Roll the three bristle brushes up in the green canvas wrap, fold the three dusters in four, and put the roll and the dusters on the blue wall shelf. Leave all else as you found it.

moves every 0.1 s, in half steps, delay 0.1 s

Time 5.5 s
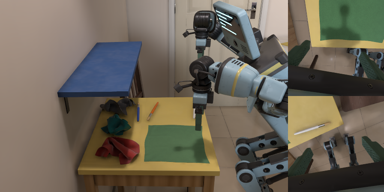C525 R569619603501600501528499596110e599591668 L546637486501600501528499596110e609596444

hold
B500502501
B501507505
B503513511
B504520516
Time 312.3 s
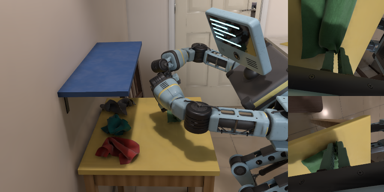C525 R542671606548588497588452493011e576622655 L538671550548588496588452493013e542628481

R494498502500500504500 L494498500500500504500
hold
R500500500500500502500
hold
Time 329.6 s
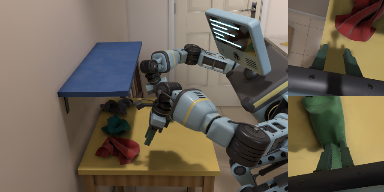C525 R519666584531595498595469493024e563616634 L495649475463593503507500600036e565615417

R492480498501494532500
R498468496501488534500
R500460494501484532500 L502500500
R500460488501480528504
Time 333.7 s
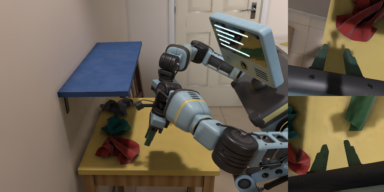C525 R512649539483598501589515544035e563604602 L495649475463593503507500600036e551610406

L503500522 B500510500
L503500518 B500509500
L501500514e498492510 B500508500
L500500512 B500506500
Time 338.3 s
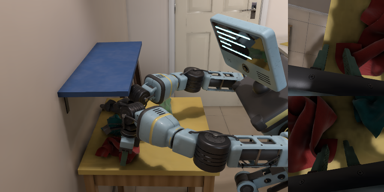C525 R476671509480598502508500600032e550623551 L471671474480598502508500600033e541623424

R500506494
L500502502
hold
hold
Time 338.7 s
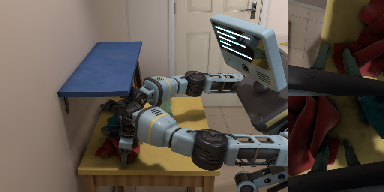C525 R476672508483598501507500600032e551624548 L471672475483598502508499600033e541623425

hold
R498506500496500500500 L500504500502500500500
R498510500494500500500 L498510500504500500500
R498510500 L498510500
R498510498 L498508502
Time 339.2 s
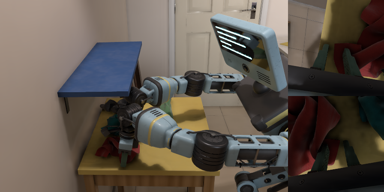C525 R476673508482598499508503600032e550624550 L471673475483598504508498600033e541624424

L498508502
R498508498500498500494 L498508502500500500494
L498508502
R498508496500500500494 L500508504500500498493
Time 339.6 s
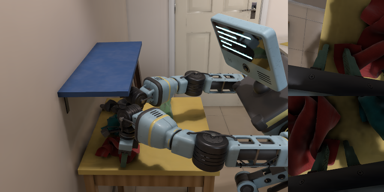C525 R476673508482598499507503600027e550624550 L471673475482598504508497600030e541624425

R498508494 L500508504500500498495
R500510494502500498493 L500508506500500500493
R500508492 L500508506
R500508494500500500495 L498508506498500500494
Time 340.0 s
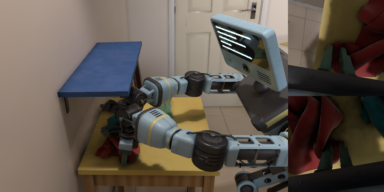C525 R475673507482598499507503600014e551624547 L471673476483598504508497600016e540624425

R500510492 L498506508
R498510494500500500497 L500506506500500498497
R500508492 L500508506
R500508494502500498497 L498508506500502500497
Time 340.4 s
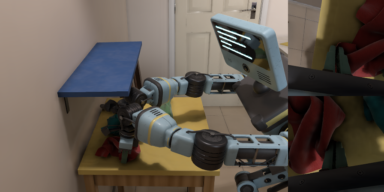C525 R475673506482598498507503600003e551625547 L471673477483598504507497600005e540624426

R500508494 L500506508
R498508492 L500506508
L500508506
R500510496500498500500
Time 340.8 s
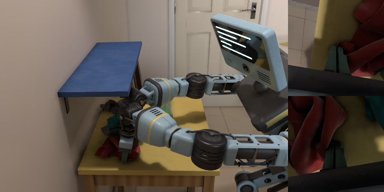C525 R475673505483598499508502600001e551625544 L471673478483598504508497600002e540624427

R500502500500500500504 L498502500500500500504
hold
R498502500
hold
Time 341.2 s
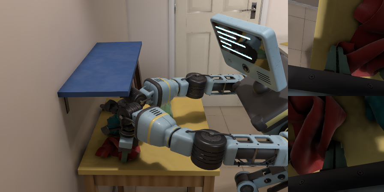C525 R475673506483598499508503600002e551625544 L471673478483598504508497600003e540624427

L500502500
hold
R502500502 L502500500
R508496508502500504500 L508496498498500504500
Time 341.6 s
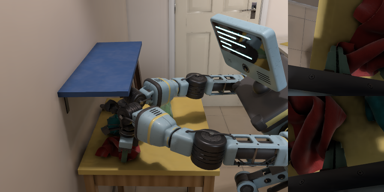C525 R475673505483598499508503600002e551625545 L471673478483598504508497600003e540624427

R517490517504500510500 L514492495498500508500
R527482525505500514500 L522486493498498512500
R535476531503502516500 L530478493499496516500
R539472532501506518500 L536472497501492520500
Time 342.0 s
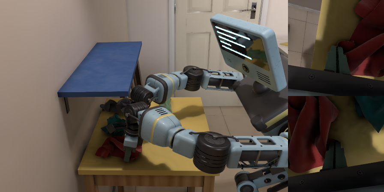C525 R480669511473596502509500600002e550619563 L476670477474596502507499600003e542622419

R543468532497510520500 L540468498505490520500
R543466530497512520500 L544464500507488520500
R543464528497512520500 L544460502507488520500e520474457
R541460524497512520500 L544460502507488520500
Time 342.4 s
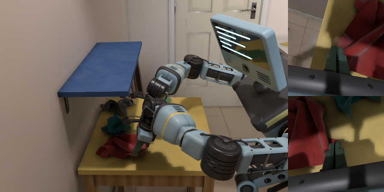C525 R489662517459591503517504598002e554612580 L485662477459591503499496600003e546618408

R541458522497512518500 L542458502507488518500
R539458520495510514500 L542458502509488514500
R539456518494510510500 L540456504508488510500
R539454516492512510500e517486531 L540452504508488510500
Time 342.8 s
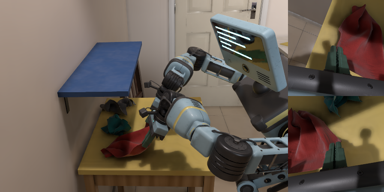C525 R498653522449586503524510597002e559606590 L494653478449586504491489599003e549613403

R539452514492512510500e515494531 L540452506508490510500
R537452515494512510500e515492527 L538450506508490510500
R533452513494510510500e511498520 L536454505506490508500e506486496
R528454509494510510500e507500514 L532456505506490508500e500498502
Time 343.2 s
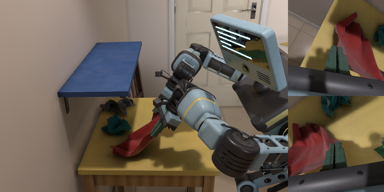C525 R506642525442581504530517594002e562605595 L502642479442581505484483597003e551609402

R522464507496508508500e506496510 L524466505506492508500e500498502
R516474503498506504500 L516474505504494506500e502490504
R510484502498504502500 L510484502e504488502
L504494502
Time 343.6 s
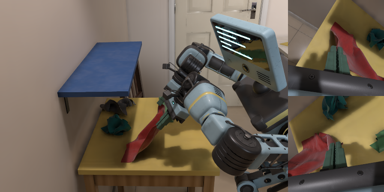C525 R510636526439579505534521592002e563604597 L506636480439579505481479596003e552607402

hold
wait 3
R500500500
R500492500498502502500 L498492500502498502500
R500478500496504504500 L498478500504496504500
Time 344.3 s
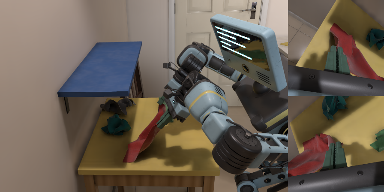C525 R510636526439579505534521592002e563604597 L506636480439579505481479596003e552607402

R498460502494508508500 L498460500508492508500
R496446504492510512500 L498444500510488510500
R494436502491512514500e502492496 L496436500512486512500
R494432502489514514500e500494494 L494432500514486511500
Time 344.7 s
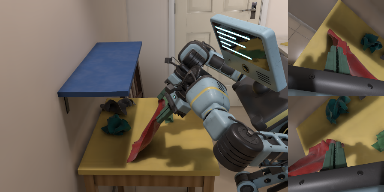C525 R509629526435576505537527589002e565601597 L506629480435576505476473593003e553605402

R492436502488514512500e502488492 L490432500514488511500
R490434502488512512500 L488434500512488512500e497494514
R490442502488510508500 L490444500510488510500
R490458502492508506500 L490460500508492506500
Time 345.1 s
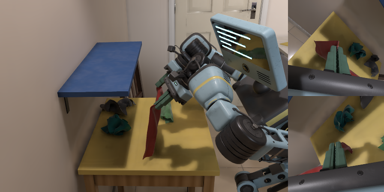C525 R507614526428569505542538582002e565598595 L504614480428569506470462588003e554601404

R494476502496506504500 L494474500506496504500
R498492500 L498490500
hold
hold
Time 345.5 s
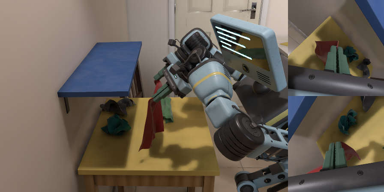C525 R506608527426567506545542579002e566596594 L503608480426567506468457585003e554600406

R500500500
hold
hold
hold
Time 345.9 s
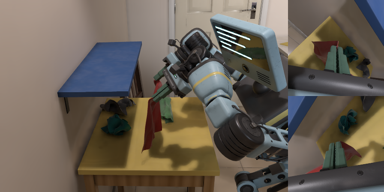C525 R506608527426567506545542579002e566596594 L503608480426567506468457585003e554600406

hold
hold
hold
hold
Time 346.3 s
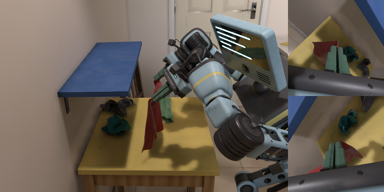C525 R506608527426567506545542579002e566596594 L503608480426567506468457585003e554600406

hold
hold
hold
hold
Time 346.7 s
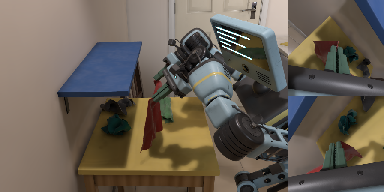C525 R506608527426567506545542579002e566596594 L503608480426567506468457585003e554600406

hold
hold
hold
hold
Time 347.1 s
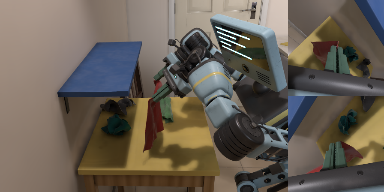C525 R506608527426567506545542579002e566596594 L503608480426567506468457585003e554600406

hold
hold
hold
hold
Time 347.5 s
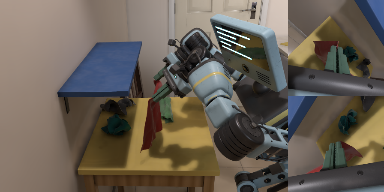C525 R506608527426567506545542579002e566596594 L503608480426567506468457585003e554600406

hold
hold
hold
hold
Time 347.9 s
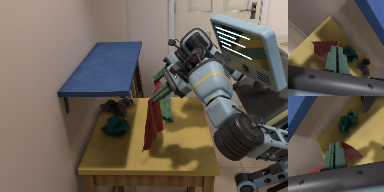C525 R506608527426567506545542579002e566596594 L503608480426567506468457585003e554600406

hold
hold
hold
hold
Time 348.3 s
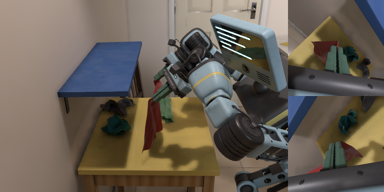C525 R506608527426567506545542579002e566596594 L503608480426567506468457585003e554600406

hold
hold
R482504507496502504500 L484504503504496504500
R467510513492506506500 L466512503508494506500
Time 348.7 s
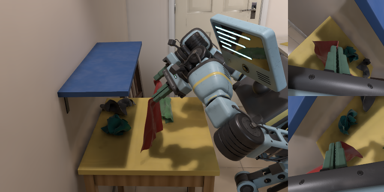C525 R506608527426567506545542579002e566596594 L502608480426567506468457584003e554600406

R455524518488510508500 L452524506512490508500
R453536516484512511500 L452536506514488509500
R464554509480516509500 L466554505520484505500
R484568505478518503500 L484570501522482497500e488536494
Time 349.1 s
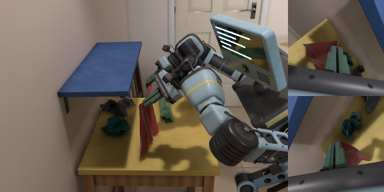C525 R496616530422562506548554569002e563604597 L493616481422562506463446575003e550607406

R516572499480518491500 L514572497520484487500e494528490
R544566496483514479500 L544564496515486477500
R564560493485512473500 L564560495511488472500
R572558495487510473500 L570558495509488472500
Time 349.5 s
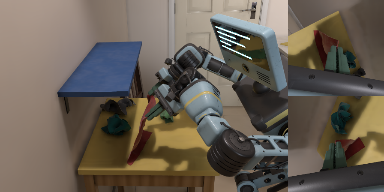C525 R504630530431572505562556555002e562610599 L500630481431572505447444564003e549612404

R574560495491510472500 L574560495505490470500
R574558495493508470500e498514504 L574560495503492470500e498514492
R574558493493508470500e498514506 L574558495503492470500e498512492
R576558495493508470500e498518506 L578558495503492470500e498520492
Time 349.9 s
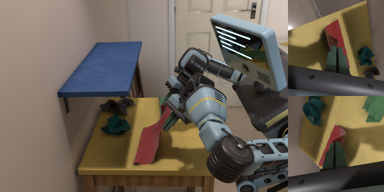C525 R520643529447585504576545547002e561613600 L516643479447585504432455558003e549616403

R578556493493506470500 L578556495503494470500e498520496
R576554493495506468500 L576554495501494470500e504500490
R568548495497504472500 L568548495499496472500e506492490
R558540496497502476500e500506502 L558540496499496474500
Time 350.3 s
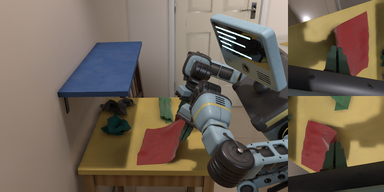C525 R536654527466594503586530542002e561618601 L532654478466594502422470554003e549617401

R542526496497502482500e504494506 L542528496499498480500
R528518497498502488500e504492504 L528518497500498488500
R514508497500502494500e502494504 L514508499
R506504500
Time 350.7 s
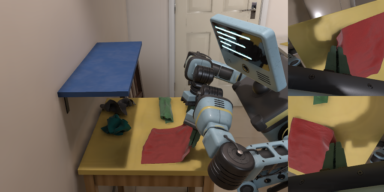C525 R542659527475597502589522540002e561617602 L539659478475597502418478553003e549619401

R500500500500500498500 L500500500500500498500
hold
hold
R492496500 L492496500
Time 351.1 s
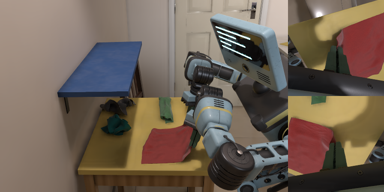C525 R542659527476597502589521540002e561617602 L539659478476597502418479553003e549619401

R484490499500502498500 L482490501500498498500
R472486499 L472484499502496498500
R464484499498504496500 L462484498502496498500
R458486500498504496500 L454488498500496496500
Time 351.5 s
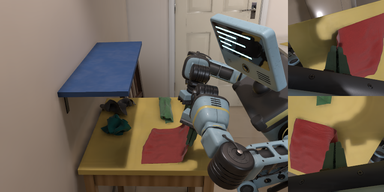C525 R538656527477597502590520539002e561616601 L534656478477597502417480552003e549619401

R454492500500504496500 L450494500500498496500
R450500500500502496500 L446498502500498496500
R448502500 L444502500500500496500
R448504502500500498500 L444504500500500496500
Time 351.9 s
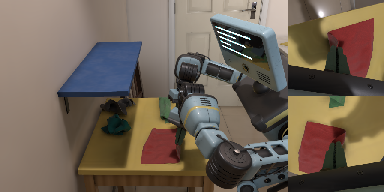C525 R526655527481598501591517537002e559617598 L522655478481598501415483550003e547620403

R450506502500500496500 L446506502
R454510502500500496500 L448510502500500498500e494502512
R456516500500500496500 L450516500500500496500
R456524500 L452522500500500496500
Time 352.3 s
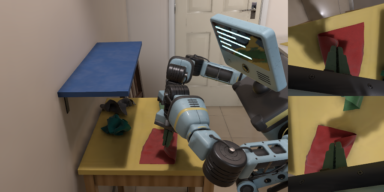C525 R517657527483599501592515537002e557619595 L512657478483599501415485550003e546621406

R458530502500500498500 L454528500
R460534502500500496500 L456534500500500496500
R464536501500500496500 L460536502
R470534499500500496500 L466536501498500496500
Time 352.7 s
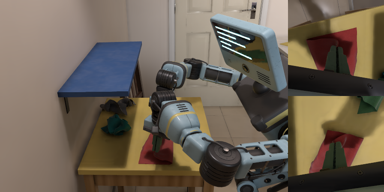C525 R509663527486599501592512537002e555622592 L502663478487599502415488551003e544624409

R478532499500500496500e496510490 L474530501500500496500
R484524501498500496500 L484522501500500496500
R490516500 L490516498
R496508500500500498500 L496508500
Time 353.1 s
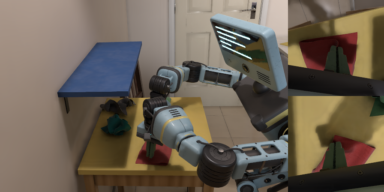C525 R504670527489599500592510537002e554626589 L497670478489599501414490551003e543628413

hold
L500500500
hold
hold
R502502500 L496502500
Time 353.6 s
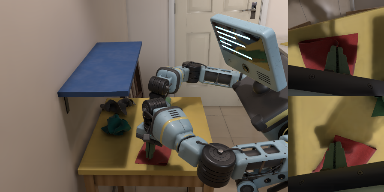C525 R504670527490599501592509537002e554626589 L497670478489599501414490551003e543628413

L490502502500498500500
R504504500 L482502505500498502500
R504506500 L478504505500496504500
R506506500 L478504505
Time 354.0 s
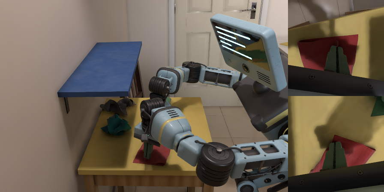C525 R504671527490599501592509537002e554626589 L493671479488599501414489549003e542628415

R506506500 L478504505502496502500
L482502505
R502502500 L488502504500498502500
hold
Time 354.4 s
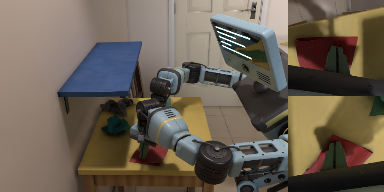C525 R505671527490599501592509537002e554626590 L490671480487599501413488547003e541628417

hold
hold
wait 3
R498490502500500504500 L510490500500502504500
R498480506502498510500 L520480501500504508500e507482480
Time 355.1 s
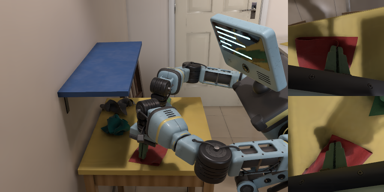C525 R505671527489599501592510537002e554626590 L490671480486599501413487547003e542628416

R498464508503496514500 L532466501498506512500
R496454508503496518500 L538454502499508516500
R496444508503494522500 L536444503499510518500
R494438508503494524500 L532438503499510520500
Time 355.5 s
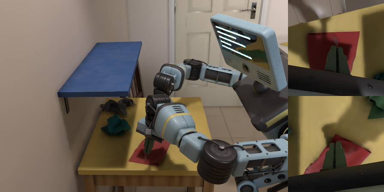C525 R505665529480598502590518539002e556623592 L496665480478597501416480551003e543624412

R494432506505492526500 L518434501499510522500
R494430504507490528500 L504432500497510524500
R494428502507490528500 L496430500497512528500e510464490
R492428500507490528500 L494428502497512530500e514460491
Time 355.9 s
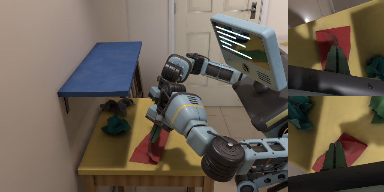C525 R504651530462592503583533546002e558616595 L500651480462592502425468557003e546618408

R492426500509488530500 L492424500495512530500
R492424500509488530500 L490424500495512530500
R490426500511488528500 L490426500493512528500
R486426501513490527500 L486426501493510528500
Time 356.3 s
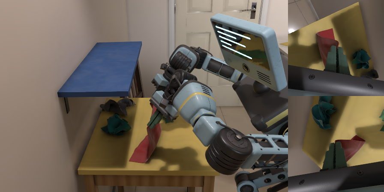C525 R502635530443582505570546555002e561608597 L498635481443582504439454565003e549611406

R480424501513488527500 L480424503491512528500e512470500
R474426503513488527500 L474426503489512528500e512468504
R472434503513490524500 L472434503491510526500
R474446503511492520500e498498494 L474444501493508522500
